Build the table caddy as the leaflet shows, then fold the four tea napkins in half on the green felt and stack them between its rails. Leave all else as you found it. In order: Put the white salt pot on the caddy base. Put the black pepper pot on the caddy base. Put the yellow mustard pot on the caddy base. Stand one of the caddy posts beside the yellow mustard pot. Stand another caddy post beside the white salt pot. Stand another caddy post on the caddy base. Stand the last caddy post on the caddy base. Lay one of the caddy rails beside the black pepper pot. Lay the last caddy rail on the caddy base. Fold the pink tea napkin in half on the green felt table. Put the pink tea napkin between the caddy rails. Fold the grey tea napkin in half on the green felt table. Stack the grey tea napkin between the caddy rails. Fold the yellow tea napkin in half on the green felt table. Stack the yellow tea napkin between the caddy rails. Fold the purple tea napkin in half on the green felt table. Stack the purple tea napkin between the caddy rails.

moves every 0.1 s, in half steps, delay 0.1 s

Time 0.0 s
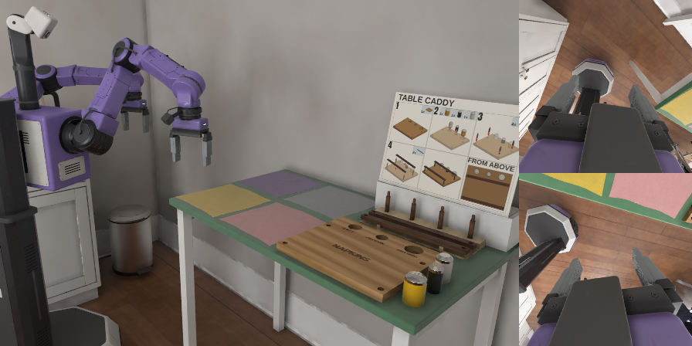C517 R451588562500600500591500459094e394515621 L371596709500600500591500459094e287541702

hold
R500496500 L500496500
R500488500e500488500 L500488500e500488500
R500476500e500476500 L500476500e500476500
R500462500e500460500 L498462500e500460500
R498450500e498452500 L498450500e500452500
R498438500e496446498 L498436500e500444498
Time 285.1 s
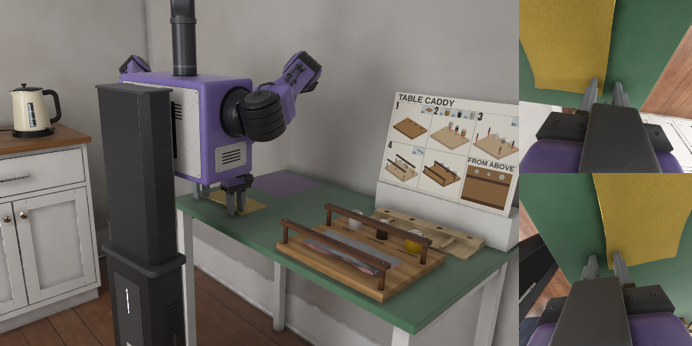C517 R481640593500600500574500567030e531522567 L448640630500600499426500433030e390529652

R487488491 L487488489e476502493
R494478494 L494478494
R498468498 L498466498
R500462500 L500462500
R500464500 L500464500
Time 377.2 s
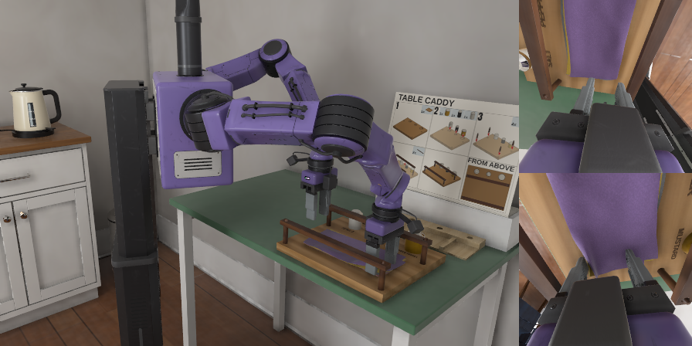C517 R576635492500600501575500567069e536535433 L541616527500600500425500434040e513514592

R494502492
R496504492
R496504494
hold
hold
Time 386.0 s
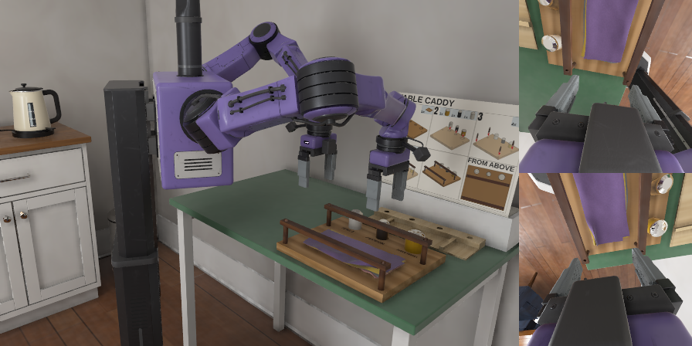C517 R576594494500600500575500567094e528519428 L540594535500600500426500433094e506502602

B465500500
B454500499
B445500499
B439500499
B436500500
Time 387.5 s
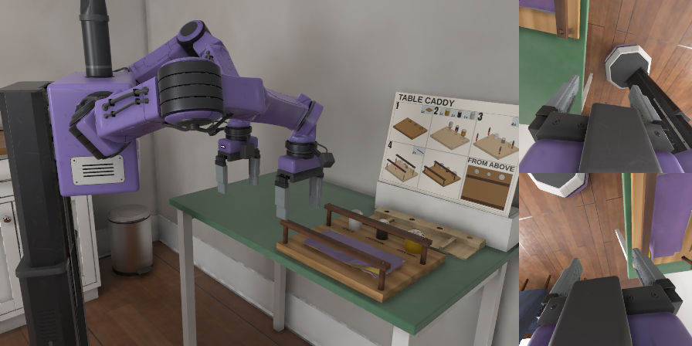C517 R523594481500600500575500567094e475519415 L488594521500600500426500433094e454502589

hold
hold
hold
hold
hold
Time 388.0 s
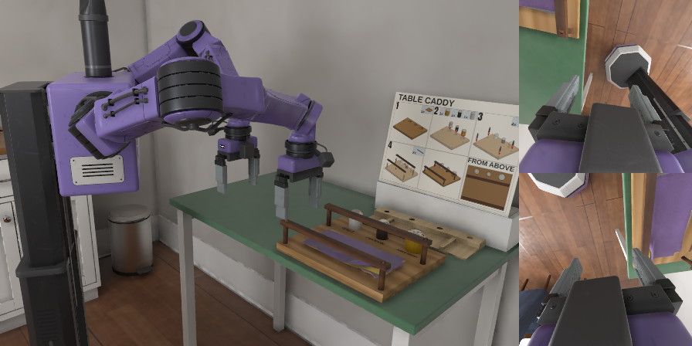C517 R523594481500600500575500567094e475519415 L487594521500600500426500433094e454502589

hold
hold
hold
hold
hold
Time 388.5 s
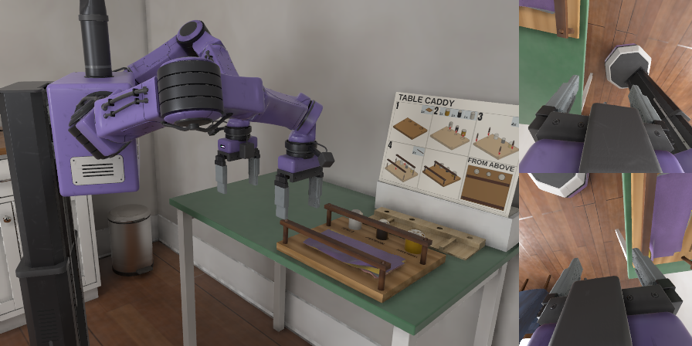C517 R523594481500600500575500567094e475519415 L487594521500600500426500433094e454502589

hold
hold
hold
hold
hold
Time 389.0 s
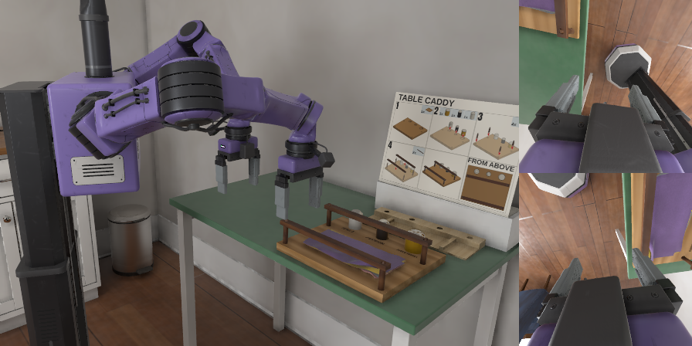C517 R523594481500600500575500567094e475519415 L487594521500600500426500433094e454502589

done
